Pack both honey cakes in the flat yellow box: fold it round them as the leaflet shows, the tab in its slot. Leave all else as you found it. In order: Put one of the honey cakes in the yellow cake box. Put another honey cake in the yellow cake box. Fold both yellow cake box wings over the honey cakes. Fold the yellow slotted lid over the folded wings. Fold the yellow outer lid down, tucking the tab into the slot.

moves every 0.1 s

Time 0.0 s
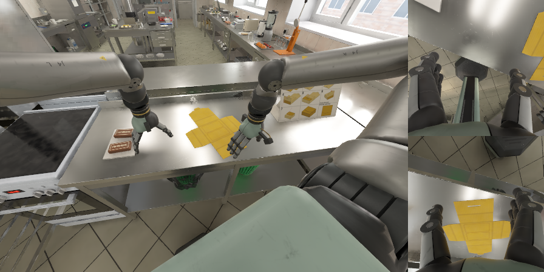C548 R546617345499600501412500452126t500425645i523574647m500574647r477574647e609518315 L447610345501600500588499548126t500576645i523426647m500426647r477426647e415517279

R500499499 L500499498
hold
L499499499
R501499498500499500500
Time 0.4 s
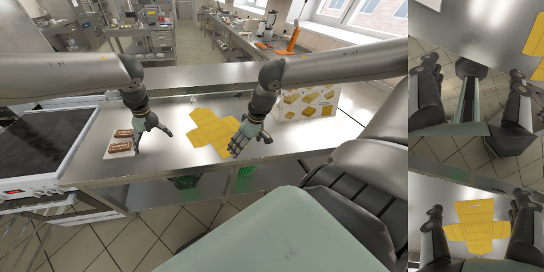C548 R546617345499600501412500452126t500425645i523574647m500574647r477574647e609518315 L447610345501600500588499548126t500576645i523426647m500426647r477426647e416517279

R503499499500498501500
R504499500500497502500
R505499500501497502500e505503495
R506500500501496501500e505501495
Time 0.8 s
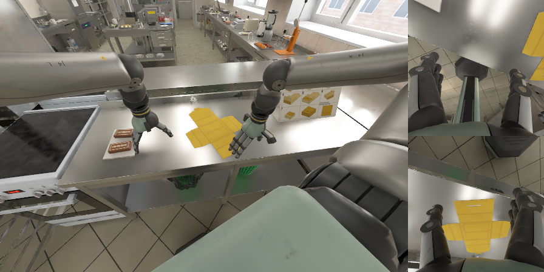C548 R548617345497600501414498448126t500425645i523574647m500574647r477574647e612520313 L447610345501600500588499548126t500576645i523426647m500426647r477426647e415517279

R506500500500495502500e506504495
R505500500500494503500
R505501500500493503500
R506503500500492503500e509510494
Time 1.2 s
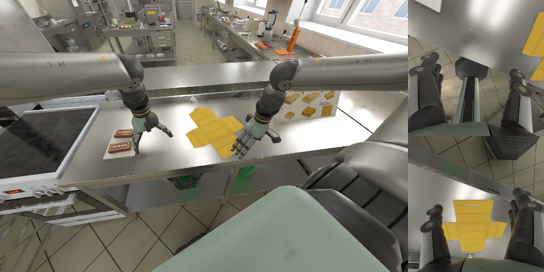C548 R550618346492600500420494440126t500425645i523574647m500574647r477574647e616524310 L447610345501600500588499548126t500576645i523426647m500426647r477426647e416517279

R505503499500491504500
R503503498500490505500
R501505498500489505500
R499506498501488505500e508518496
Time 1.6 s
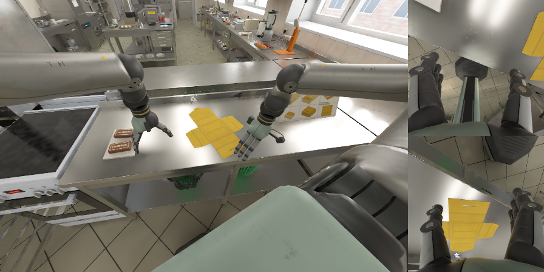C548 R551620346485599498432488428126t500425645i523574647m500574647r477574647e620530307 L447610345501600500588499548126t500576645i523426647m500426647r477426647e415517279

R496507497501486506500e508522497
R493508496501484507500e506524499
R491508496501483507500e505526501
R488508496502481507500e504529503
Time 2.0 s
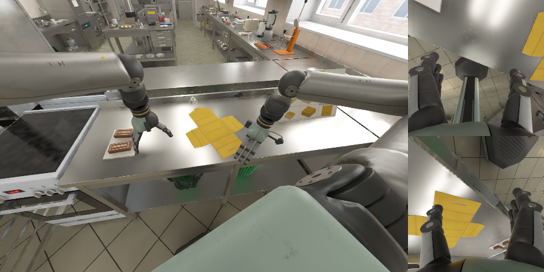C548 R548624345476597495453484413126t500425645i523574647m500574647r477574647e624540306 L447610345501600500588499548126t500576645i523426647m500426647r477426647e415517279

R485508495502480507500e500527506
R482508495503479507500e498528509
R479508495504478508500
R476506496505476508500
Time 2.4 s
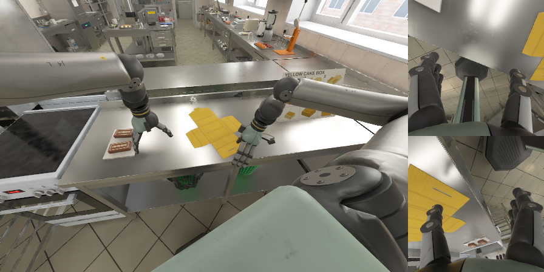C548 R539628343467594490487485402126t500425645i523574647m500574647r477574647e623550308 L447610345501600500588499548126t500576645i523426647m500426647r477426647e415517279

R475506495505475507500e489525515 Le502501501
R473505495505474507500e487521518
R472503495507472507500e485517519
R473502495507472506500e483513520
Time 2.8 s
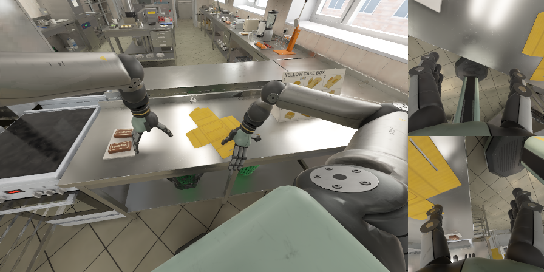C548 R527630341463592484529494404126t500425645i523574647m500574647r477574647e618559315 L447610345501600500588499548126t500576645i523426647m500426647r477426647e416517279

R473500495508472506500e481511521
R474499496508471505500e479507522
R476499496509471504500e478503522
R478497498509472504500e478498521
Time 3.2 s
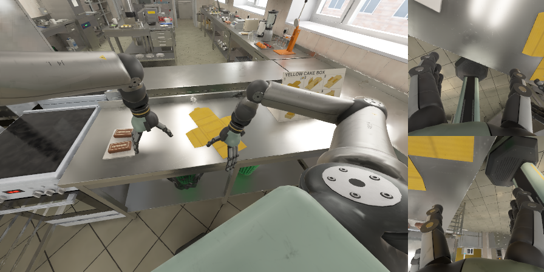C548 R516630340465592480567509426126t500425645i523574647m500574647r477574647e609562324 L447610345501600500588499548126t500576645i523426647m500426647r477426647e416517279

R481496498509472503500e478494520
R483496499510472501500e477493519
R485495501510473500500e476490519
R488495502509474500500e478485517
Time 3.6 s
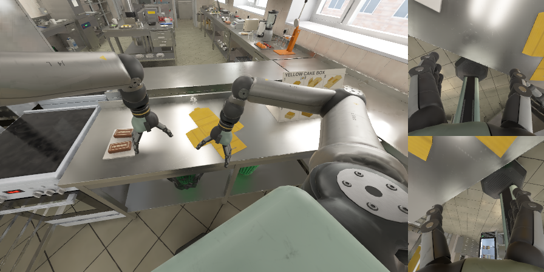C548 R509628341473594480591518462126t500425645i523574647m500574647r477574647e600558333 L447610345501600500588499548126t500576645i523426647m500426647r477426647e416517279

R491494503509475499500e479484514
R493493504509477498500e480482514
R495493505509478498500e481481510
R497493507509479497500e482481509
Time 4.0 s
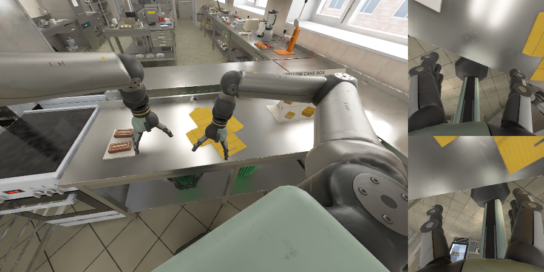C548 R507626344482597484598518499126t500425645i523574647m500574647r477574647e592551338 L447610345501600500588499548126t500576645i523426647m500426647r477426647e416517279

R499492508508481497500e483483507
R500492508507483496500e484482506
R502492508507484496500e485480504
R502492508506485496500e487483504
